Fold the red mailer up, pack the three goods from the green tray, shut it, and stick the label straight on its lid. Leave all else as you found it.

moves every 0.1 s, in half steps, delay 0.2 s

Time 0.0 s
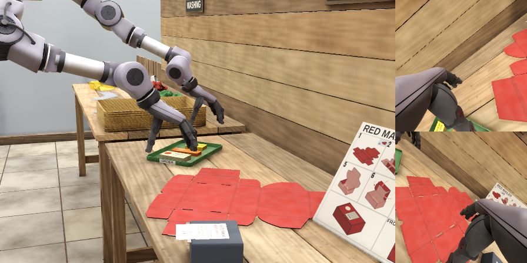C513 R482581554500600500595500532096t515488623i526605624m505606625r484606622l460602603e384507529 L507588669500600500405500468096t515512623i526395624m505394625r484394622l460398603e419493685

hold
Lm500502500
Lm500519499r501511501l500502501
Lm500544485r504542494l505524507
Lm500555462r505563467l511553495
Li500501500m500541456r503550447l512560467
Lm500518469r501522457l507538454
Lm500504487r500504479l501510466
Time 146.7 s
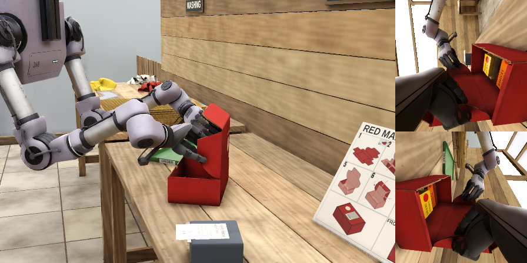C513 R504593574584553510501479598006t516525623i520543622m505550624r489547622l471549610e390588566 L512593623577553465528521594013t515478624i520453623m505448624r489451622l471450610e406589667

R478530504502480476500t501507499i500498500m500497500l500499499 L479530502492520477500t501491498i500505498m500505500
R479534500502484471500 L480534505490516475500t502489498m500505500l500502499
R481536501502488471500t503510499m500497500 L482536503489512472500
R484538500500492471500i500497499 L484538504491508473500t504487498i500502499
R486536498499494473500t505511498m500499500 L487536503492506475500t506486498
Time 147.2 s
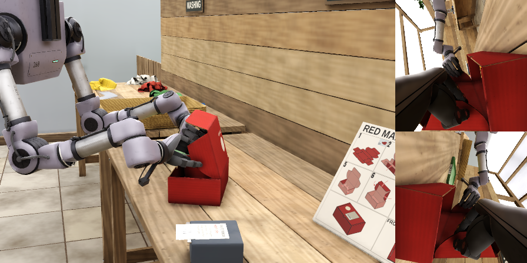C513 R500598576589537525481480596002t513526623i520542623m505545623r489547622l471549610e385589558 L507598623578537449546520586006t513476623i520457623m505454624r489453622l472451610e403591678

R490532499500496479500 L491532502493506479500l499500500
R494524498500496485500t506512498l500498500 L496524501495504486500
R498514499502498494500l499498499 L498514499498502493500t507486498i500501500l499501500
Rt507512497l500497499 Ll499502499
Rl499497499 Lt508486497l499502499
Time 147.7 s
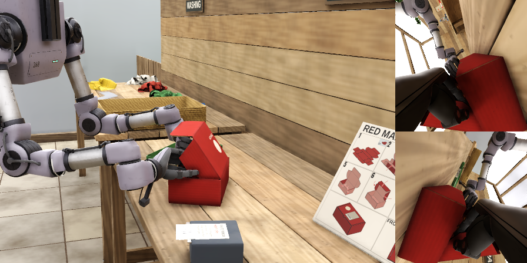C513 R496605576594517529473487595002t512525624i520542622m505543624r489547622l471551610e380590554 L504605624581517444554514583005t511476624i520458623m505456623r489453622l471450610e400592684

Rt507512497l499499500 Ll499503499
Rl499498500 Lt506487497l498501500
Rt505509499i500499500l499499500 Li500503499l498501500
Rt501502500 Ll499502499
R501502498t499500500i500501500l500500499 Lt504488497l499502499
R500502494t500500499m500501500r500501500l500501500 L500502500l499502499
R498500491t501500500i500502501m500502500r500502500l500501500 L499502502l498500500
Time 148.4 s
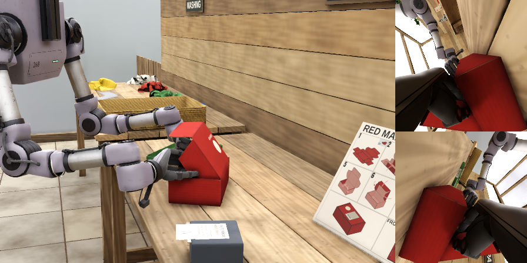C513 R496605576594516529473487595003t513525624i520542622m505543624r489547622l471551610e380590554 L504605623582515444554513583004t515475624i520456623m505456623r489453622l471449610e399592684

R498500491t501499500m500502500l500501500 L499502502l498500500
R496500491t501496500i500503501m500504500r500504500l500501499 L499502502l498500500
R490500491t501494500i501510501m500510501r499508500l499506500 Li500502499l499501500
R479500494t501493500i502517502m500513500r499512500l497515499 Lt504487497m500501500l499502500
R463500498t501494501i502524501m500515501r499514500l497516500 Ll499502499
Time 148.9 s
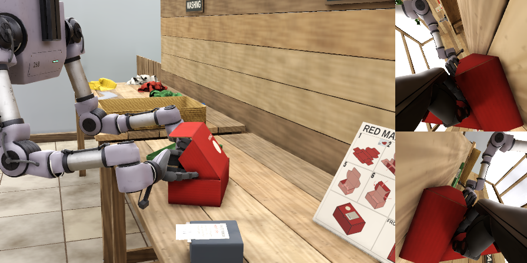C513 R496605574594516529473486595007t513523624i520544623m505545623r489549622l471553610e380590552 L504605624581516444554514583002t515473623i520457623m505456623r489453622l471448609e400592684

R452500501t501498501m500515501r499509499l498511500 Ll499503499
R442496501500502506500t501501500m500511501r499509500l499505500 Ll499502499
R436490499500504516500t501503500m500507501 Lt503487497l499501500
R431476496498506529500t500503500 Ll499501500
R433462494500508537500t500503500
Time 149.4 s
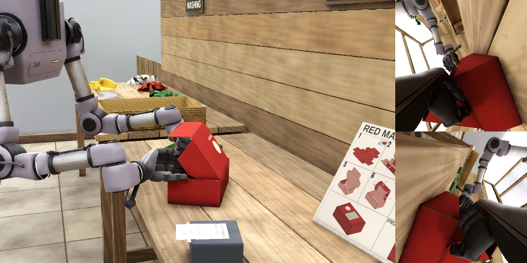C513 R486605574594518529474485595037t514516624i522569625m505567625r488566621l467570609e369592550 L504605624581516444554514583002t515473623i520457623m505456624r489453622l471448609e400592684

R442446501501504535500t500503500
R453434512500498529500t500503500
R470424525502490517500t500503500 L500500500
R487422538502484509500t500503500
R507428550503480503500t500503500
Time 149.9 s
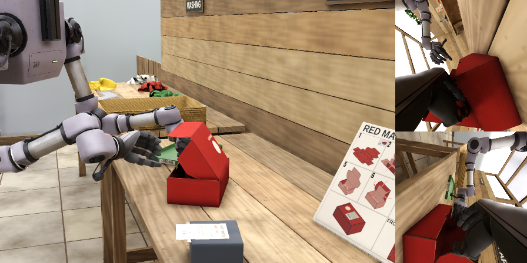C513 R470596573587543525482480596035t515520624i522569625m505569625r487569622l467570609e355591547 L504605624581516444554514583002t515473623i520457623m505456624r489453622l471448609e400592684

R525438561504478501500
R539448569506478502500
R547454571506480502500
R552460568504480499500
R556468559502482499500 Li500501500m500502499l500502499
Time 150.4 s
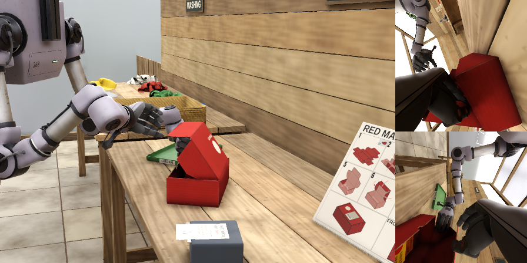C513 R471576588578547541467476591030t515524624i522569625m505569625r487569622l467570609e373593558 L504605624581516444554514583001t515473623i520457623m505456624r489453622l471448609e400592684

R565484536502488501500
R568500517502492501500
R558508501 Li500502499r500502498
R538510496 Ll500502500
R518508497 L498502499m500503498r500502499
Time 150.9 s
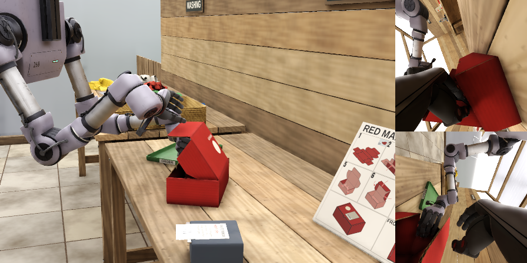C513 R488570602571546553454474585030t515524624i522569625m505570625r487569622l467570609e396586572 L504605624581516444554514583001t515472623i520456623m505456624r489453622l471447609e400592684

Lr500501500
Ll501503499
Ll501503499
Lr500502499l501503499
R500500500 Ll501502499
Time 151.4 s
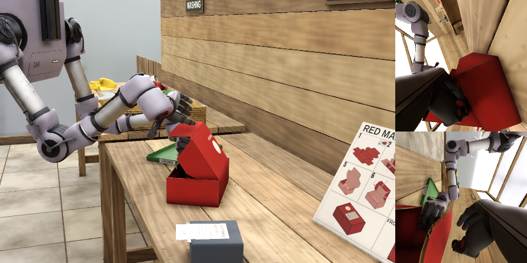C513 R493571601571546553454474585030t515524624i522569625m505570625r487569622l467570609e400584571 L504605624581516444554513583001t515472623i520457623m505456624r489453622l471447610e400592684

R501502498 Lt501495499i500501500m500501499r500501500l501501500
R503504497 L498502501t500501500i500499500m500499500r500499500l500499500
R504506495500502500500 L498500506
R506506493 L500500508i500499500m500499500r500499500l500499500
R508508494500502500500 L499500510t501501500i500499500m500499500r500499500l500499500
R508508494500502500500 L499498510t501502500i500498500m500498500r500498500l500499500
R506508493 L497498510t500505500i501493500m500494500r499494500l499497500
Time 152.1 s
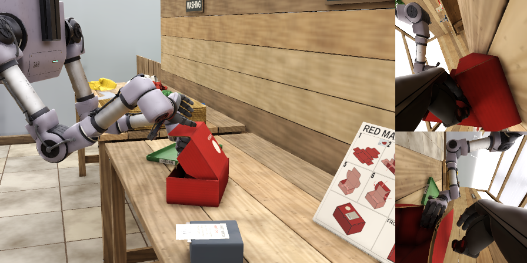C513 R494573600572546552455473585030t515524624i522569625m505570625r487569622l467570609e400584570 L504605625581516444555514583004t514473623i520455623m505454624r489452622l470446610e400592685

R503510497 L493500511t500507500i502483502m500487500r499489500l498488499
R498512499 L478500513t500509501i502483502m500482501r498480501l496482499
R495512503t502496501 L459500514t500510501i502480502m500482501r499486500l497486499
R491514504t504495501 L450500517501500504500t500510501i502483501m500484501r499487499l497488500
R489514503 L454496525504500509500t500511500i501485500m500485500r499490499l498491500
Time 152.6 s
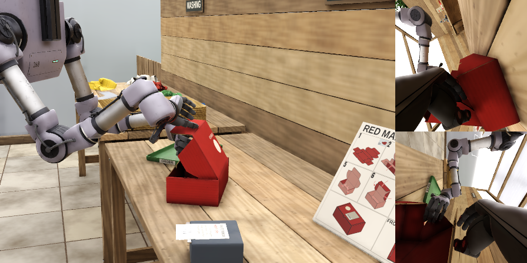C513 R495574599573546552456474586027t512527623i522569625m505570625r487569622l467570609e400584569 L502605628581516444555514583025t515481624i522441625m505442624r488440622l468434609e398592688

R489516503t505494502 L471484538509502521500t500511500i501487500m500486500r499488500l498490500
R488516505t506493502 L490470551513502537500t500511500i501488500m500487500r499486500l498490500
R486518505t506492502 L509462556514502545500t500510500i501490500m500489500r499487500l498491500
R486520505t506491502 L524462554516502548500t500506500r499491500l499495500
R488522505t506491502 L538466542513502549500t500501500
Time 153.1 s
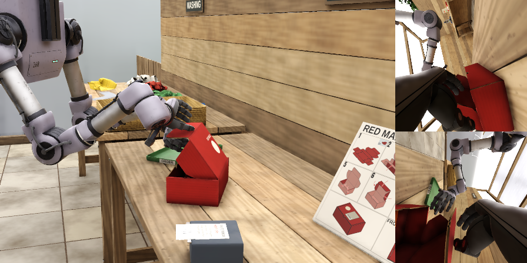C513 R492576599573545551456474586026t512528623i522569625m505570625r487569622l467570609e397586570 L492603635578528444553517583062t515495625i524419625m505419625r486422622l465418609e391592698

R487522503t505491501 L550468528510500553500t500498500i500499500
R489518501 L547474519508500546500t500497500
R491514502 L536482514505500535500t500497500
R494510500t502493501 L523490508504498522500
Rt501494501 Lt500498500
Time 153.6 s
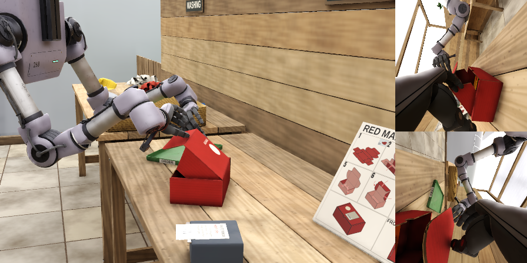C513 R489580600573546551456474586030t517524625i522569625m505570625r487569622l467570609e392588571 L500595647555566449544529585076t515501625i524411625m505410625r485411622l463411609e411585703

R498504499 Lt500497500
Rt500494501
L500500500
Rt500495500 L513500497502500509500
L531498494508498523500
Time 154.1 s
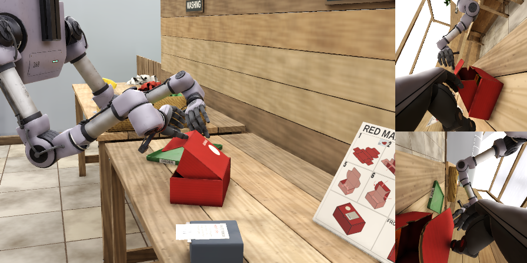C513 R487582600573546552456474586032t517523625i522569625m505570625r487569622l467570609e391588571 L504594648546574451539533586071t515497625i524411625m505410625r485411622l463411609e417583702

Rt500496500 L553496488512496539500
Rt500497500 L568498486517496550500
Rt500497501 L566498485517496550500
Rt500498501 L556496486515496544500
R500502500 L547500488515496537500
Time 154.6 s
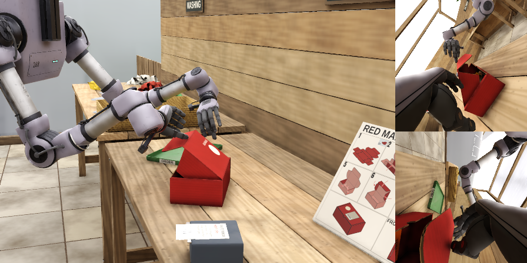C513 R487582600572546551456474586032t515522624i522569625m505570625r487569622l467570609e391588571 L513595647525587458528535589071t515496625i524411625m505410625r485411622l463411609e433574691

L536504468512496530500
Rt501499500 L519512437509498519500
Rt501499500 L501520413504500509500
Rt501500500 L487522403501500502500
L479522424
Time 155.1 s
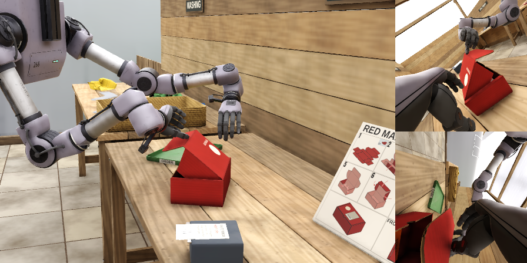C513 R488582600573546551456474586032t514522625i522569625m505570625r487569622l467570609e391588571 L523595639496595469515531594071t515496625i524411625m505410625r485411622l463411609e452551677

Rt502500500 L478522450
R491498504 L485516479
R479494509500498500500t502500500 L493508494
R464498511500496500500t500501500 L496504499
R452510510 L496506501
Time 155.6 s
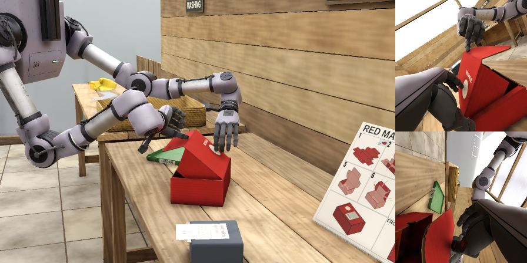C513 R487582600572546552456474586032t516523625i522569625m505570625r487569622l467570609e391588571 L519600621495595469515531594071t515496625i524411625m505410625r485411622l463411609e449554666

R450516509
R456516509t499501500
R472510505
R487504501
hold
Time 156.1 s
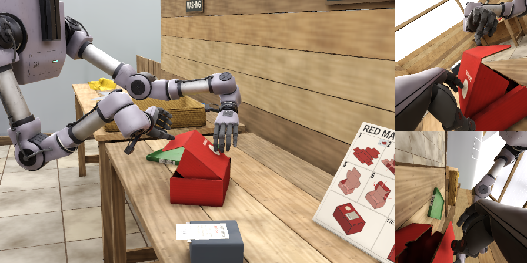C513 R477583603572546553454474585031t516524625i522569625m505570625r487569622l467570609e381592575 L519601621495595469515531594071t515496625i524410625m505410625r485411622l463411609e449555667

hold
R501508498 L496504499
R503516497 L496502499
R505522495
R507526498 L496504499
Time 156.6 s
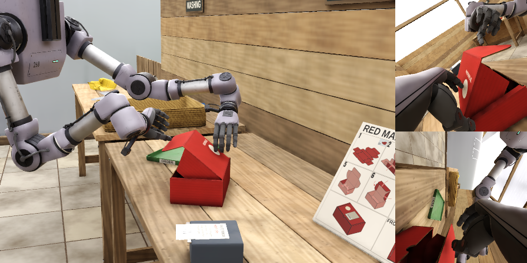C513 R474584603572546553454474585030t515524625i522569625m505570625r487569622l467570609e379592575 L519601621495595469515532594071t515496625i524410625m505410625r485411622l463411609e449555667

R511528499
R513528497t501499500 L496506499i500501501
R516526496
R518526497t500498500 L496506501
R519524497t500497500 L496506501i500501500
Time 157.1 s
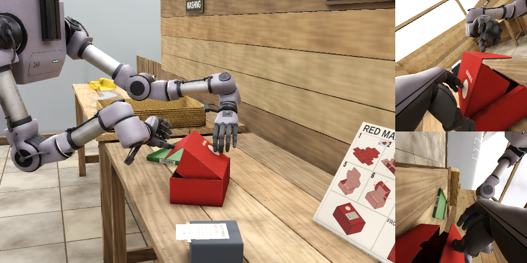C513 R476591602571546553454474585029t515525625i522569625m505570625r487569622l467570609e380592573 L518601621495595469515531594071t515496625i524411625m505410625r485411622l463411609e448556666

R521518498t500496500 L496506501
R521514498 L496506499502500501500
R517510498t499495500
R509506498t499495501
Rt498494501 L498506501i500501499
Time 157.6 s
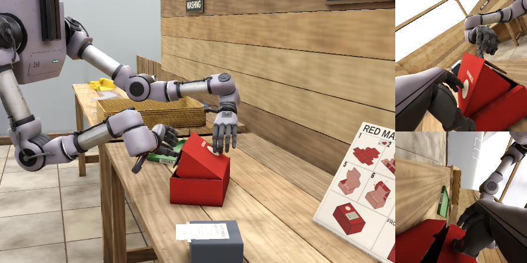C513 R482597601571546553454473585028t516526624i522569625m505570625r487569622l467570609e384591572 L518601621495595469514531594071t515496625i524411626m505410625r485411622l463411609e448556667

hold
hold
R500508500t498493501 L496506501
R498514501t498493502 L494508500
R494518500t499492502 L491512502
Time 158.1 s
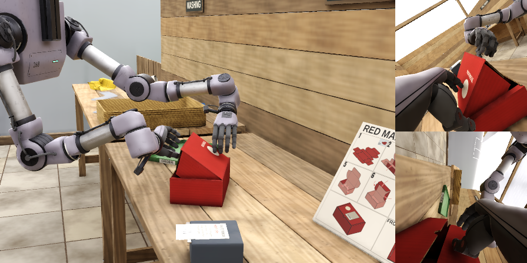C513 R483598601571546553454474585028t516526623i522569625m505570625r487569622l467570609e385591572 L518602621495595469514531594072t515496625i524410625m505410625r485411622l463411609e448556667

R494518500 L491514502i500503501
R496512501 L491516502
R496502501t499493501 L491516502
R489492501 L492520500
R479486500t497495500 L490522499
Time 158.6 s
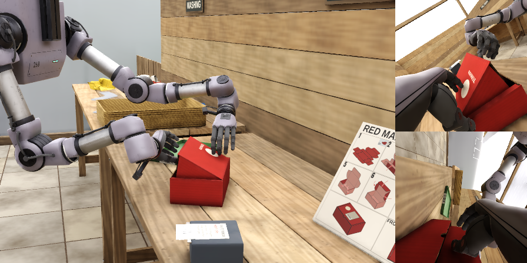C513 R482602602571546553454474585031t516524625i522569625m505570625r487569622l467570609e383591572 L517603622495595469514532594072t515496625i524410625m505410625r485411622l463411609e447558667

R471482498 L490524499i500505501
R467478493 L492524500
R462478481t500503499 L494520500502500499500
R461476469t501505499 L496518501
R463476463 L498520499
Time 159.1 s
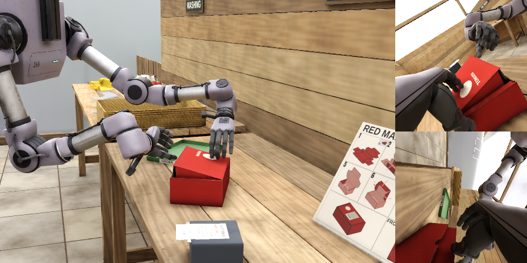C513 R476598601572546553454474585036t514519625i522569625m505570625r487569622l467570609e378592572 L516607621495595468514532594071t515496625i524410626m505410625r485411622l463411609e446559667

R464476465t501503500 L498518499
R475484477 L499512502
R489492489 L499510502
R497498497 L499510502i500503500
R498500499 Lm500501501
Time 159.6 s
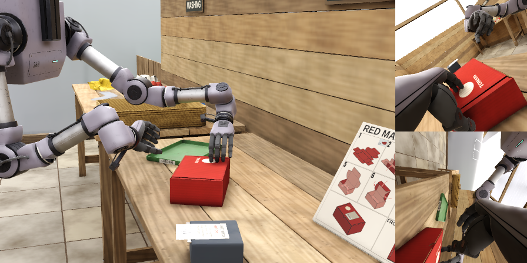C513 R467592593572546552454474585031t515524624i522569625m505570625r487569622l467570609e370593560 L515610621495595468514532594071t515496625i524411626m505410625r485411622l463411609e446559667

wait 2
Rt500499500i500502501 Li500502500m500502502
Rt500491501i501511502m500506501r500495498l500499500
Rt500479501i502521502m500518502r502479485l503486495 Li500501500
Rt500470499i503530499m500529501r502473467l506470480 Li500500499
Rt500472498m500529499r501477454l506469462
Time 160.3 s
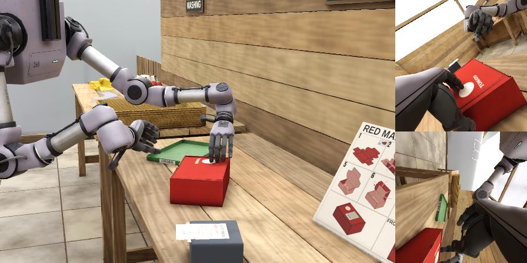C513 R467592592571546553454474585035t515522625i523573626m505571626r487568621l467570609e369593559 L515610622496595468515532594070t515496625i524413626m505410625r485411622l463411609e446559667

Ri501514497m500519498r500493463l503484461 Li500499500
Rm500509498r500498481l500496475 Li500498500
Rr500499494l500501487 Lm500503501
Ri500501500r500500496 Li500499500
R499500498t500505501i500496501m500499500r500501497 Li500502501r500501500l500501500
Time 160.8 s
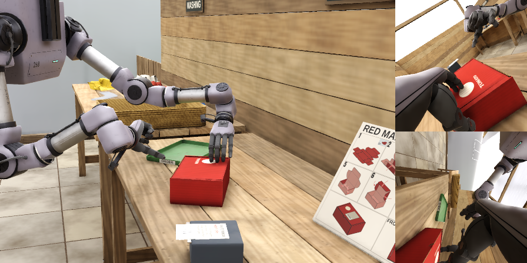C513 R467592592571546553454474585096t515488623i526604625m505605626r489540570l473537565e369593559 L515610622496595468515532593071t515496625i524412625m505410625r485411622l463411609e446559667

R500498484503502503500t500509501i499492501m500495500 L498502499t500497500i499506500m500505500r500504500l501504500
R503494466507504506500t500511501i499489501m500492500 L498492499t500493500i499509500m500508500r501508500l501507500
R506488433514510510500t500511500i499490500m500490500 L499478502t500490500i499510500m500512500r501510500l502509500
R509486405521516514500t500511500i499490500m500489500 L502462509502496501500t500489500i499511500m500511500r501511500l502509500
R509486382526518520500t500511500i499490500m500489500 L505456520500492500500t500490500i499511500m500511500r501511500l502510500
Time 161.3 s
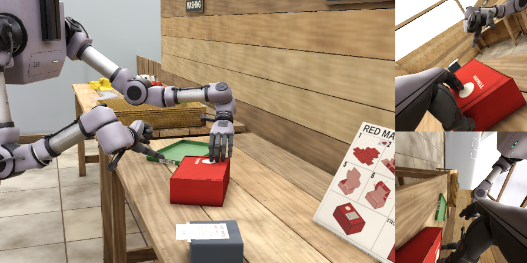C513 R467591590571546553456471585091t515495624i525599626m505603625r489540566l473537560e369592554 L515609622496595468515532594067t515495625i524415625m505411626r486413622l464414609e445560667

R508488372529520522500t500511500i499489500m500489500 L506462531500490500500t500490500i500505500m500511500r501511500l502510500
R504496366534524526500t500511500i499489500m500489500 L510466546500486500500t500490500i500505500m500506500r500505500l501505500
R498508365538524529500t500511500i499489500m500489500 L512470553500482500500t500497500i500504500m500505500r500504500l501504500
R491516365539524531500t500510500i499489500m500489500 L511474557499480502500t500496500i500503500
R489520366539524533500t500509500i499489500m500489500 L511474557499480502500t500495499i500503499m500503499l500501500
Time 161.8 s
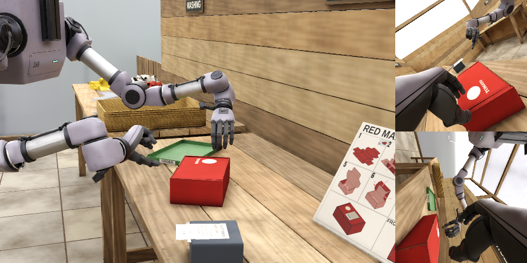C513 R469588558571547552479444580054t515513624i523580626m505584625r489540566l473537560e363579521 L517599628498595469507531595033t515478625i523429626m505430626r487431622l467430609e443564672

R489522366540526534500t500508500i499494500m500489500 L511474557500480500500t500498500i500500499m500500499
R489522366540526534500t500502500i500496500m500495500 L511474557500480500500i500499500
R488522376537522531500t500503500m500495500 L510476553500482500500t500501500i500499500m500499500
R491522390534520528500t500504499i500496499m500498499 L511476549500484500500i500500501
R494516417525516521500t500499500i500499500m500499500 L508482538500488500500
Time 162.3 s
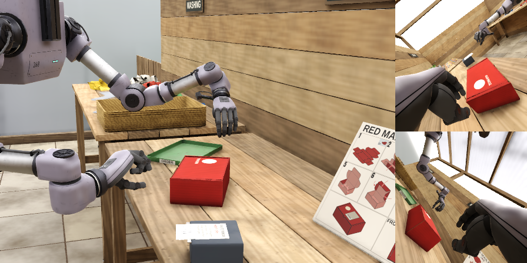C513 R466593521568549554517418554026t515526624i522567626m505568625r489540566l473537560e360566507 L520592644504595469489531594026t515474625i522433625m505433625r487432622l467431609e440568684

R494512445517510515500t500499500 L505490526500492500500
R497508472508506508500t501509498i500496499m500496499r500500498l500501499 L503496511500496500500
R500504492t500500501i500501500m500500501r500500499l500501500
Rt500500501m500500501r500500501
Rm500501501r500500501
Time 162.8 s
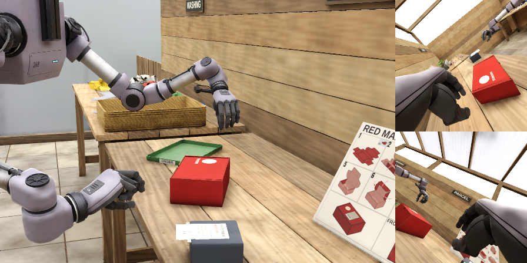C513 R464596501566550556537413533022t515528624i522564625m505566625r489540566l473537559e364563504 L522587653507595470479531593027t515474624i522433626m505432625r487432622l467431609e439568690

Rt500499500i500501500l500499500
L500500500
B502499499
B512497494
B527492486
R507496496500500500500 B541488479
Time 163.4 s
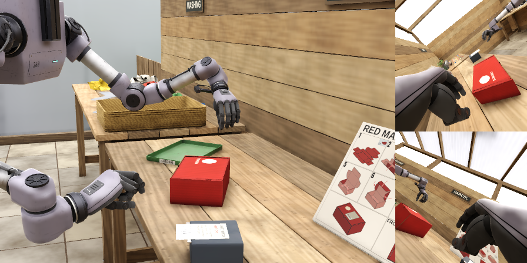C513 R464597501566550556538413533023t515528625i522566625m505565626r489540566l473537559e364563504 L522587652507595470479531593027t515474624i522433626m505432625r487432622l467431609e439568690

B549485476
B552484474
B548485475
B541487479
B529491485
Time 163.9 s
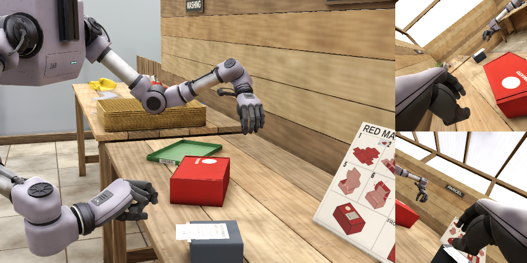C513 R475597483570550550540413529023t515528625i522566625m505565626r489540566l473537559e375563493 L544587629505595469487531594027t515474624i522433626m505432625r487432622l467431609e463568673

B514496493
hold
hold
hold
hold
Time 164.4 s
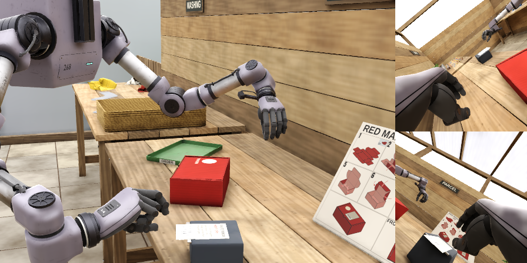C513 R480596471573550547542413528023t515528625i522566625m505565626r489540566l473537559e381563486 L556587614503595469491531595027t515474624i522433626m505432625r487432622l467431609e478568662

hold
hold
R503512505
R511524507
R518540511
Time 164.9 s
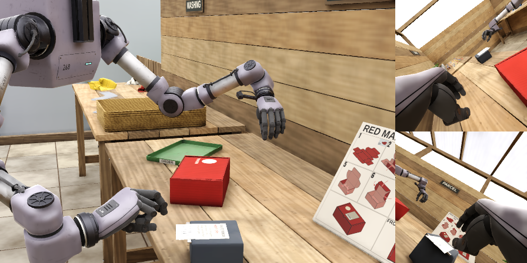C513 R480597471573550547542413528023t515528625i522566625m505565626r489540566l473537559e380563486 L555587614503595469491531595027t515474624i522433626m505432625r487432622l467431609e477568662

R519550514
R520546516
R523536515
R525522515
R525508515
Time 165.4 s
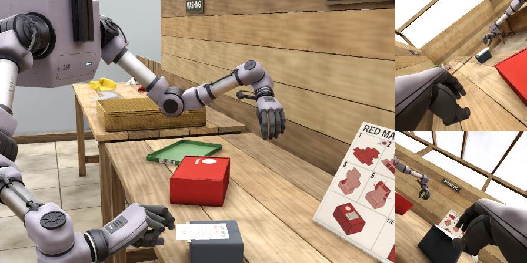C513 R484607475573550547542413527023t515528625i522566625m505565626r489540566l473537559e389567491 L555587614503595469491531595027t515474624i522433626m505432625r487432622l467431609e477568662

R523504515
R521502514
R518502511
R512502508
hold
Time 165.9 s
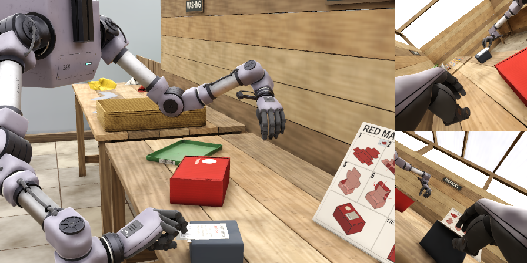C513 R490610479573550547542413527023t515528625i522566625m505565626r489540566l473537559e395569494 L555587614503595469491531595027t515474624i522433626m505432625r487432622l467431609e477568662

hold
R500500500
hold
Rt500502500i500498500m500497500
Rt500506500i500495500m500494500
hold
Rt500505500i500495500m500494500
